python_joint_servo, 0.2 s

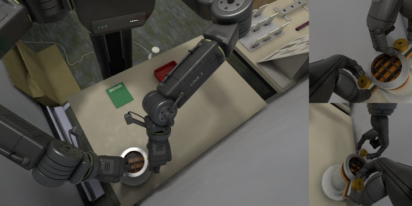R joints 96 46 -105 85 116 -49 -37, 575 -166 166, -1 -2 -100, 40 91 -3, 30, tips 13 18 104, 20 60 105, 6 61 105, -8 34 53, -19 34 46. L joints 105 8 -118 82 72 -50 72, 595 -53 166, -1 0 -100, -96 27 1, 31, tips 12 -18 104, 20 -61 105, 6 -61 106, -8 -34 53, -18 -34 48. Torso joints 718. Base. Camera 640 -125 722, -35 24 -90, 38 92 10
right.servo_j([1.679, 0.798, -1.832, 1.491, 2.021, -0.864, -0.643])
right.gripper.move(0.030)
right.move_thumb(0.013, 0.018, 0.104)
right.move_index(0.020, 0.060, 0.105)
right.move_middle(0.006, 0.061, 0.105)
right.move_ring(-0.008, 0.034, 0.053)
right.move_little(-0.019, 0.034, 0.046)
left.servo_j([1.836, 0.139, -2.051, 1.439, 1.258, -0.867, 1.251])
left.gripper.move(0.031)
left.move_thumb(0.012, -0.018, 0.104)
left.move_index(0.020, -0.061, 0.105)
left.move_middle(0.006, -0.061, 0.106)
left.move_ring(-0.008, -0.034, 0.053)
left.move_little(-0.018, -0.034, 0.048)
torso.move(0.718)
base.move(0.000, 0.000, 0.000)

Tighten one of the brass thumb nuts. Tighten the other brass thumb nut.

right.servo_j([1.582, 0.706, -1.695, 1.267, 2.205, -1.156, -1.177])
right.move_index(0.020, 0.061, 0.105)
right.move_middle(0.006, 0.060, 0.105)
right.move_ring(-0.008, 0.034, 0.055)
right.move_little(-0.018, 0.033, 0.049)
left.servo_j([1.854, 0.030, -2.071, 1.388, 1.247, -1.099, 1.634])
left.move_ring(-0.008, -0.034, 0.054)
left.move_little(-0.018, -0.034, 0.049)
